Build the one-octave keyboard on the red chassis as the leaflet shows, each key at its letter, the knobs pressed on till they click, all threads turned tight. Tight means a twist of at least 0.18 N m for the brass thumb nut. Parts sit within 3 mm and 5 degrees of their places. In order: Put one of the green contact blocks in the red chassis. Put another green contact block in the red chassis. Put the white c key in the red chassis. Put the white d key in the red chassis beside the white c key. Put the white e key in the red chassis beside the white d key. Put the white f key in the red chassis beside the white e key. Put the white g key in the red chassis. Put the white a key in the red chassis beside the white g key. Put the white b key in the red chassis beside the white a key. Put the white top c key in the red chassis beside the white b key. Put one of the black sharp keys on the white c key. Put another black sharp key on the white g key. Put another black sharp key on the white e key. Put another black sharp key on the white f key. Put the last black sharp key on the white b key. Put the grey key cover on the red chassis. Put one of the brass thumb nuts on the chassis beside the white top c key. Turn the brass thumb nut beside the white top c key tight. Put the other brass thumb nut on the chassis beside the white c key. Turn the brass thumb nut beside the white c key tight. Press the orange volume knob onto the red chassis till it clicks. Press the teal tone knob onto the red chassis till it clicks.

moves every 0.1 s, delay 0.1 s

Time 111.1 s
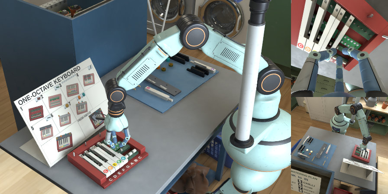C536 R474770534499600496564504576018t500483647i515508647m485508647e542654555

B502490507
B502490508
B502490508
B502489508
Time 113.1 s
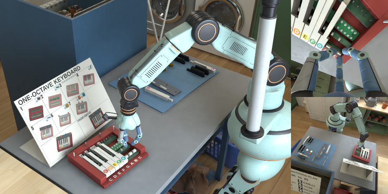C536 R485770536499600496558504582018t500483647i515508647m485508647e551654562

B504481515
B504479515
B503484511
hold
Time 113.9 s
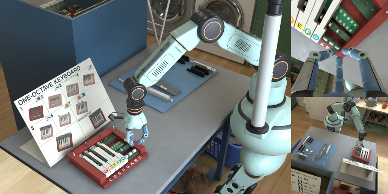C536 R491770537499600496554504584018t500483647i515508647m485508647e556654566

hold
hold
R500500500t500499500i501501500
R501496503500499500500t500496500i503502500m497502500
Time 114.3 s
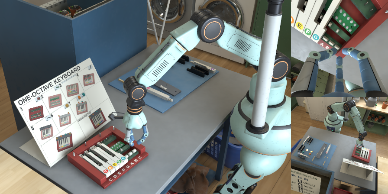C536 R491770537499600496554504584018t500483647i515508647m485508647e556654566

R501493509500498500500
R503493522500495500500
R504494536500493500500
R507497548501490500500
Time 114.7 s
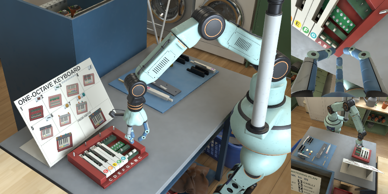C536 R492767544499600495550504587025t500479647i518510647m482510647e558649572

R508499555501488501500
R508500558501487500500
R508500558501487500500
R508500559501487500500
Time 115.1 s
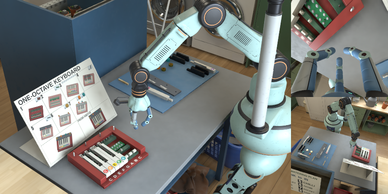C536 R495767568499600496533504594026t500479647i518510647m482510647e560644584

R508500559501487500500
R508500559501487500500
R509500559501487500500
R508500559501487500500
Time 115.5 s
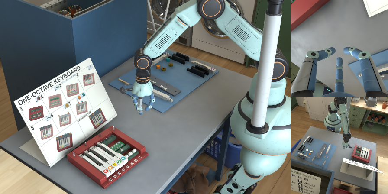C536 R499767593499600496514504599026t500479647i518510647m482510647e562642597

R508500559501487500500
R508500558501488500500
R508500558501488500500
R508500558501487500500
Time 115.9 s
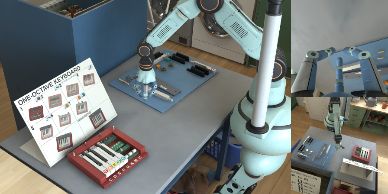C536 R503767619500600496496504600026t500479647i518510647m482510647e564643609

R508500558501487501500
R508500558501487501500
R508500559502487500500
R509500559502487500500
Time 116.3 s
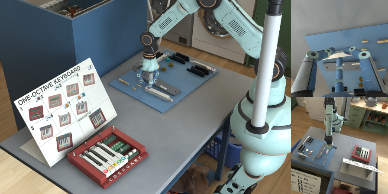C536 R506767644499600497476503597026t500479647i518510647m482510647e566646622

R508500557501487500500
R508500558501487500500
R508500558501488500500
R508500558501488500500
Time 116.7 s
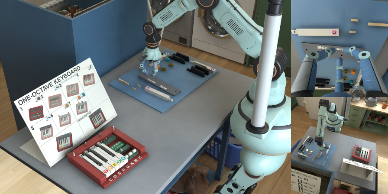C536 R510767670499600498458502591026t500479647i518510647m482510647e568652634

R508500559501487500500
R508500558501487500500
R508500559501487500500
R508500558501488500500
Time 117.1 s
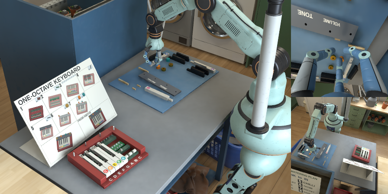C536 R514767695500600498441502581026t500479647i518510647m482510647e570663647

R508501558501488500500
R508506553501488500500
R506512547501490500500
R504518534502493500500
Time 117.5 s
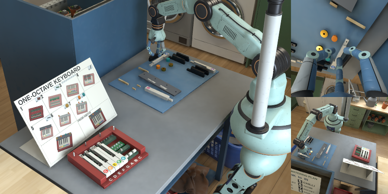C536 R517768719500600498427502569026t500479647i518510647m482510647e572683659

R502522521502496501500
R500517509501498501500
R500510502
R499504500
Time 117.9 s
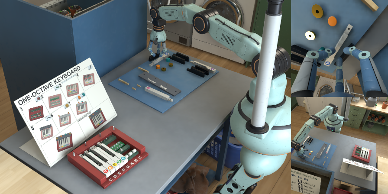C536 R518776727500600499423501564026t500479647i518510647m482510647e572694662

hold
hold
hold
R501502500
R502504500
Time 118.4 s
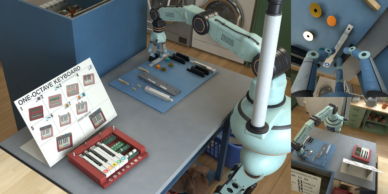C536 R518777727500600499423500564026t500479647i518510647m482510647e572694662

R501505500
R500505500
R500506500
R500506500
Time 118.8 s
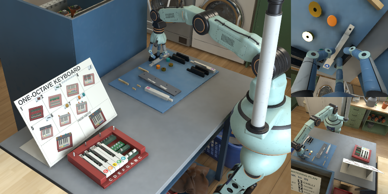C536 R518779727500600499423500564026t500479647i518510647m482510647e572695662

hold
hold
Rt500505500i495497500m505497500
hold
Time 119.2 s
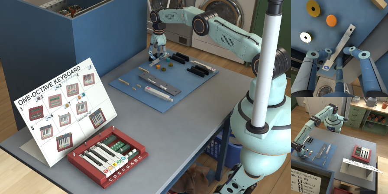C536 R519780727500600499423500564026t500479647i518510647m482510647e572695662

Rt500505500i495497500m505497500
Rt500505500i494497500m505497500
Rt500505500i495497500m505497500
Rt500500499i494497499m505497499
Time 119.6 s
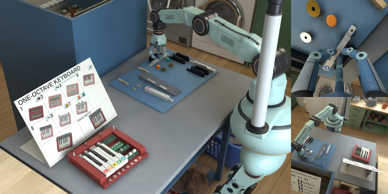C536 R518780727500600499423500564012t500485647i512507648m488507647e572695662

Rt500499499i494496499m506497499
R500501500500500499500i494496499m506497499
Rm505497500
Rt500503499i496497497m504498498
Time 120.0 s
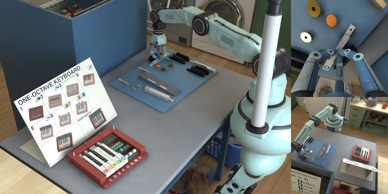C536 R519780727500600499424501564005t500484646i507504647m493504647e572696662

Rt500509497i489494493m510494493
Rt500514494i483491488m516491488
Ri483491488m516491488
R500498500t500512494m516491489
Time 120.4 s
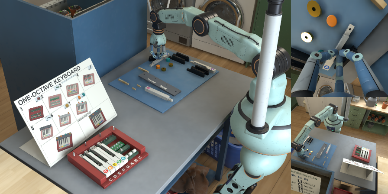C536 R519780727500600499423501564001t500487646i506503647m494503646e572696662

R500494500
R500486500
R500481500
R500485500
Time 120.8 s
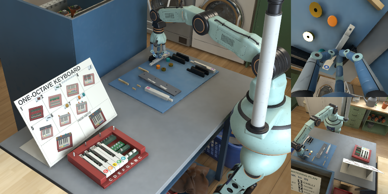C536 R519776727500600500423501564001t500487646i505503646m495503646e572692661

R500490500
R500495500
hold
hold
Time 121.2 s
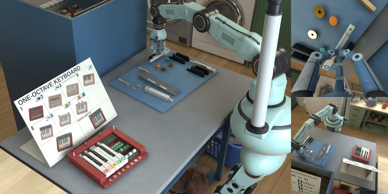C536 R519772727500600499423501564001t500487646i505503646m495503646e572691661

R499498496500501500500
R498494491500502500500
R495485478500505500500
R491480465500509500500
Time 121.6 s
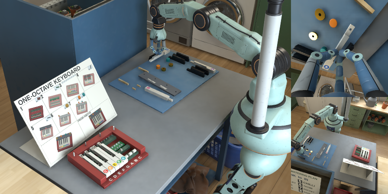C536 R518770724500600499425501566001t500487646i505503646m495503646e572683658

R488479452500512500500
R487483445499513500500
R487489441499514500500
R487496442499514500500
